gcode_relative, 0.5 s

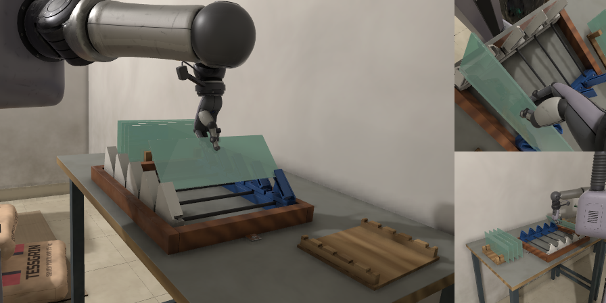R 295 -308 940, -27 -67 -69, 28 63 -73, 0, tips 12 33 103, 20 44 105, 5 44 105, -8 36 47. Base. Camera -372 -753 1113, 83 51 -22, 54 -84 7

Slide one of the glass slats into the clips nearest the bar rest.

G91 G1 X-9.6 Y-23.1 Z-24.2
